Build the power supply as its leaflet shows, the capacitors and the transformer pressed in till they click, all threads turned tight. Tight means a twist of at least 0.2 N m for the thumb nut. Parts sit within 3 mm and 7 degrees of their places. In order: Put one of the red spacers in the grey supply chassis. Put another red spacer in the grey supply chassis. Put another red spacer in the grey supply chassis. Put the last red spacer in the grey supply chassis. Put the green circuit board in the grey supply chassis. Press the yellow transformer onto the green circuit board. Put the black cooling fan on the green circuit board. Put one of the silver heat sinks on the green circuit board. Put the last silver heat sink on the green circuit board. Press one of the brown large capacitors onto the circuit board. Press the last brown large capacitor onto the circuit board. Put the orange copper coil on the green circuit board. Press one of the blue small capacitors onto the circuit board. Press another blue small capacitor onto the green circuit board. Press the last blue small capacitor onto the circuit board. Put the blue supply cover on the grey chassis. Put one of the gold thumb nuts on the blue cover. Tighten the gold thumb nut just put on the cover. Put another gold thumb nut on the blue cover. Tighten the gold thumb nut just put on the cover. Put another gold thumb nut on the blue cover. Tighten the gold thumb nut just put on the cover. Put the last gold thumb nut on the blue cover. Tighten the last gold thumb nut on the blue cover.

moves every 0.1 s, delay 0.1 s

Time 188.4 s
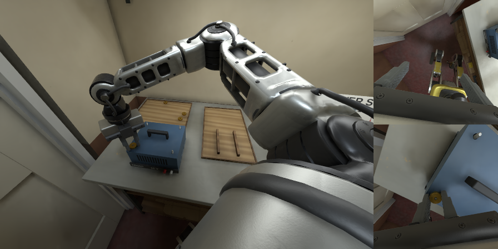C541 R451589318500600500582500557024e518515337 L422523239500600500574500567110e401485173 E458542

R500500500500556500500
R500500500500557500500
R500500500501557500500e498491497
R500500500501554500500
R500500500500540500500
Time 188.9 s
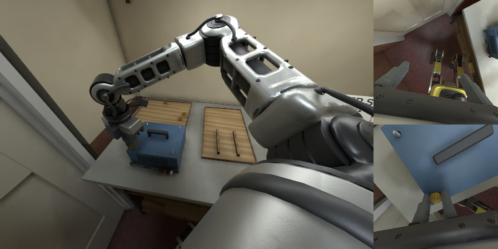C541 R451589318500600500591500458024e518512336 L422523239500600500574500567110e401485173 E458542

R500500500500521500510
R500500500500488500500
R500500500500457500500
R500500500499442500500
R500501500499439500500e502505502
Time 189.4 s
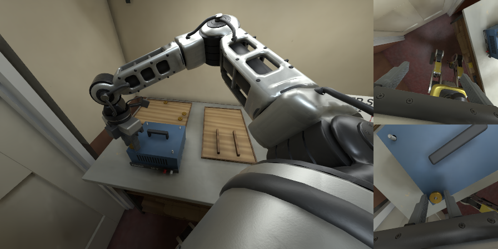C541 R451589318500600500592500461034e518512336 L422523239500600500574500567110e401485173 E458542

R500500500500439500500
R500500500500439500500
R500500500500439500500
R500500501500439500500
R500500500500439500500
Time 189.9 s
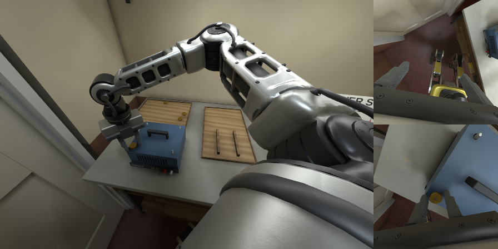C541 R451589318500600500582500557034e518516337 L422523239500600500574500567110e401485173 E458542

R500500500500440500500e502502501
R500500500499440500500
R500500500499439500500
R500500500500439500500
R500500500500439500500
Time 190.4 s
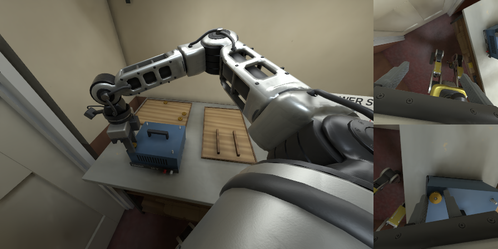C541 R451589318500600500474500597034e519518337 L422523239500600500574500567110e401485173 E458542

R500500500500439500500e500500500
R500501500500440500500
R500500499499439500500
R500500500499439500500
R500500501500439500500
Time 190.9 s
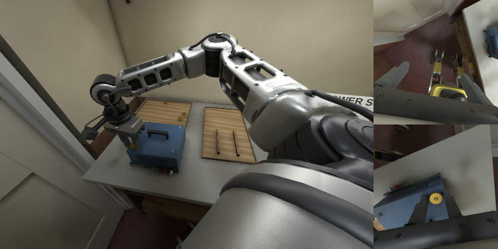C541 R451589318500600500402500518034e519520338 L422523239500600500574500567110e401485173 E458542

R500500500500440500500
R500500500500440500500e500501500
R500500500500439500500
R500500500500439500500
R500500500500442500500
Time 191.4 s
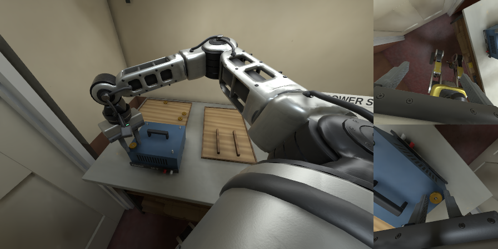C541 R451589318500600500440500420034e519522338 L422523239500600500574500568110e401485173 E458542

R500500500500457499500
R500500500500474499500
R500500500500488500500
hold
hold
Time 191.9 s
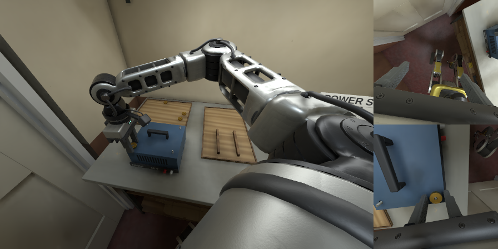C541 R451589318501600500492500400034e519523338 L422523239500600500574500567110e401485173 E458542

hold
R500500500500525500466e498496499
R500500500500549500500
R500500500500559500500
R500500500500560500500
R500500500501561500500e498496499
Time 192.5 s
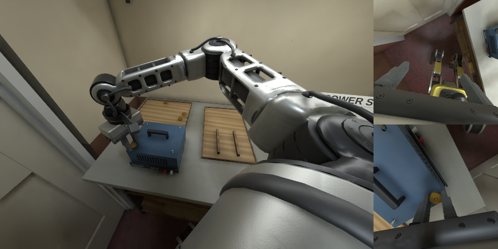C541 R451589318501600500440500420023e519522338 L422523239500600500574500567110e401485173 E458542

R500500500501561500500
R500500500500560500500
R500500500500560500500e499495499
R500500500500560500500
R500500500501561500500
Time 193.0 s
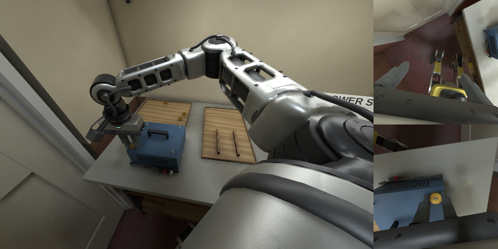C541 R451589318500600500402501518023e519521338 L422523239500600500574500567110e401485173 E458542

R500500500501561500500
R501500500501560500500e499495499
R501500500501560500500
R501500500501560500500
R501500500501560500500e498493498
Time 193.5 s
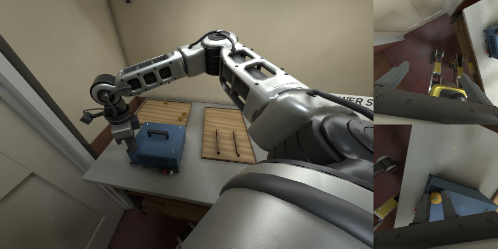C541 R451589318500600500473500596023e519519337 L422523239500600500574500567110e401485173 E458542

R501500500501561500500
R501500500501561499500
R501500500500560499500
R501500500500560499500
R501500500501560499500e498492498
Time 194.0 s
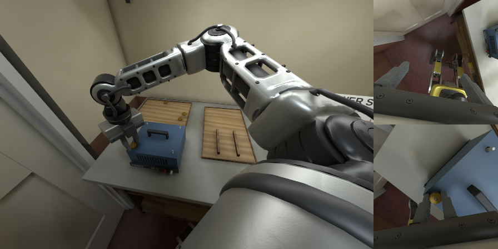C541 R451589318500600500574500567023e519516337 L422523239500600500574500567110e401485173 E458542

R501500500501561499500
R500500500500561499500
R500500500500560500500
R500500500500557500500e497492497
R500500500500543500500
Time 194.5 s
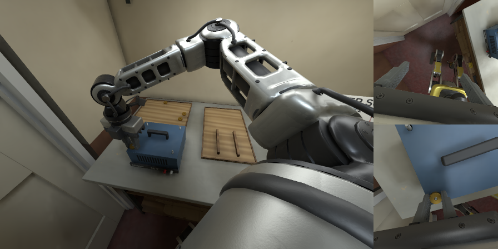C541 R451589318500600500593500463023e518514336 L422523239500600500574500567110e401485173 E458542

R500500500500522500511
R500500500500488500500
R500500500500457500500
R500500500500442500500
R500500500500439500500
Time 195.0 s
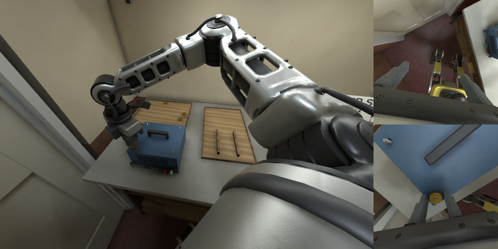C541 R451590318500600500589500454034e518513336 L422523239500600500574500567110e401485173 E458542

R500500500500439500500
R500500500500439500500e501504501
R500500500500439500500
R500500500500439500500
R500500500500440500500
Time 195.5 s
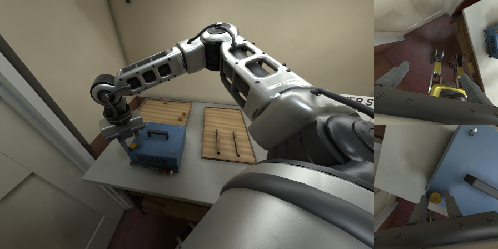C541 R451589318500600500580500560034e518516337 L422523239500600500574500568110e401485173 E458542

R500500500500440500500e501504501
R500500500499439500500
R500500500499439499500
R500500500500439500500e499501500
R500500500500439500500
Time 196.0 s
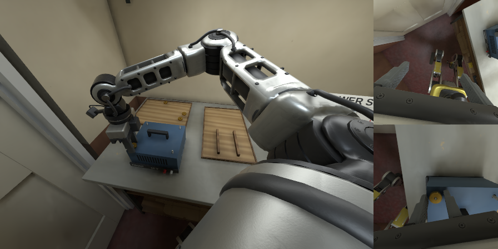C541 R451589318501600500481501598034e519519337 L422523239500600500574500567110e401485173 E458542

R500500500500439500500
R500500500499440500500
R500500500499439500500
R500500500500439500500
R500500500500439500500e500501500
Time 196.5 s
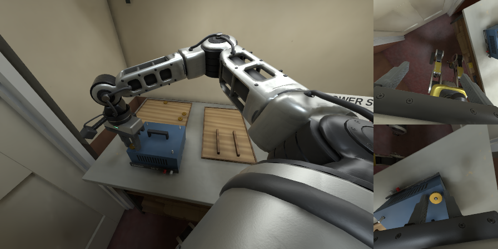C541 R451589318501600500407501537034e519521338 L422523239500600500574500567110e401485173 E458542

R500500500500440500500
R500500500499440500500
R500500500499439500500
R500500500500439500500e500500500
R500500500500442500500
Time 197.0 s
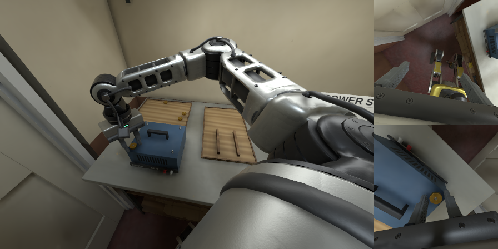C541 R451589318500600500434500425034e519523338 L422523239500600500574500567110e401485173 E458542

R500500500500457500500
R500500500500478500484
R500500500500510500500
R500500500500538500500
R500500500500551500500
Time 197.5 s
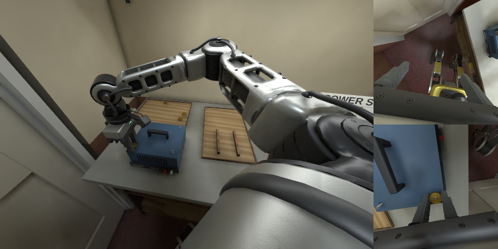C541 R451589318500600500489500401024e519523338 L422523239500600500574500567110e401485173 E458542

R500500500500554500493e498496499
R500500500500554500504
R500500500500554500500
R500500500501554500500
R500500500501554500500
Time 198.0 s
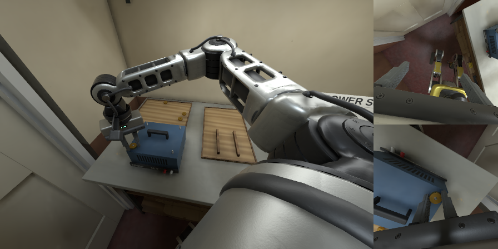C541 R451589318500600500409500459024e519522338 L422523239500600500574500567110e401485173 E458542

R500500500500554500500e499495499
R500500500500554500500
R500500500500554500500
R500500500500554500500
R500500500500554500500e499495499
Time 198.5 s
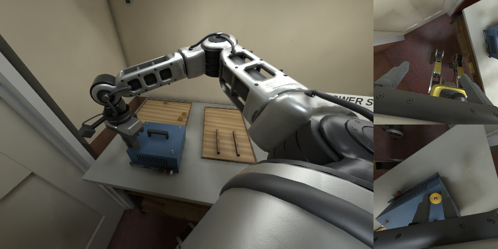C541 R451589318500600500416500554024e519520338 L422523239500600500574500567110e401485173 E458542

R500500500500554500500
R500500500500554500500
R501500500500551500500
R501500500500539500500
R501500500500525499500
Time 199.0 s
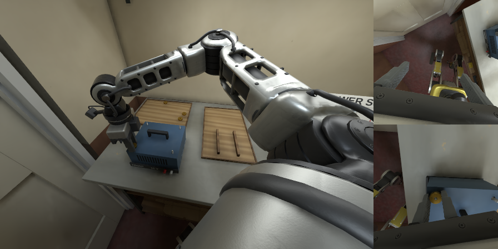C541 R451589318500600500497500600024e519519337 L422523239500600500574500567110e401485173 E458542

R500500500500512499500
hold
hold
R501500500501512500500
R501500500501523500500e500494499
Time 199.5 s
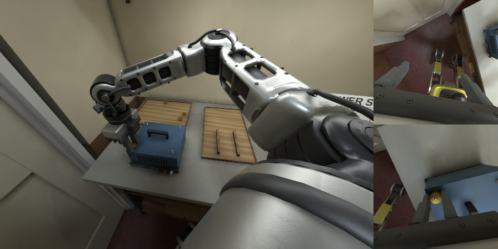C541 R451589318501600499521500598024e519518337 L422523239500600500574500567110e401485173 E458542

R501500500500524500500
R500500500500519500500
R500500500500511500500
hold
hold
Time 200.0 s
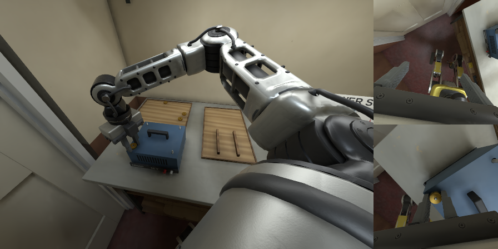C541 R451590318500600500552500585024e518517337 L422523239500600500574500567110e401485173 E458542

R501500500500512500500
R500500500500524500500
R500500500500525500500
R500500500500519500500
R500500500500511500500
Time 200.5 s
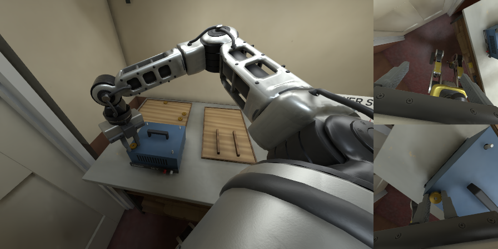C541 R451590318500600500572500569024e518517337 L422523239500600500574500567110e401485173 E458542

hold
hold
R500500500500512500500
R500500500500524500500
R500500500500525500500
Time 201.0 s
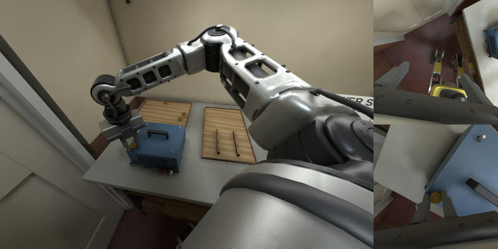C541 R451590318500600500579500561024e518517337 L422523239500600500574500567110e401485173 E458542

R500500500500520500500
R500500500500512500500
hold
hold
R500500500500514500500e498495498
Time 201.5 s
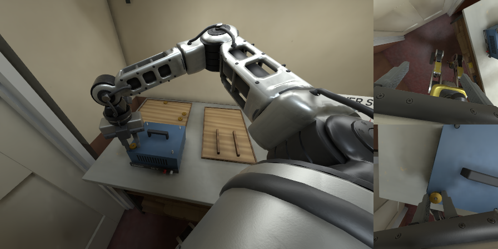C541 R451590318500600500595500532025e518516337 L422523239500600500574500567110e401485173 E458542

R500500500500527499500
R500500500500532499500
R500500500501532500500
R500500500501532500500
R500500499500531500500
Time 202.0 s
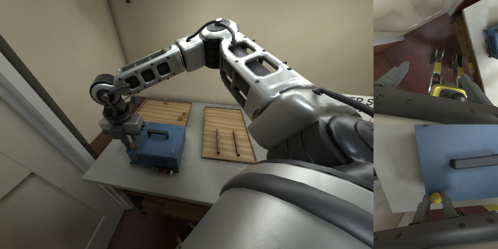C541 R451589318500600500599500490024e518514336 L422523239500600500574500567110e401485173 E458542

R500500500500527500500
R500500500500521500500
R500500500500512500500
hold
hold
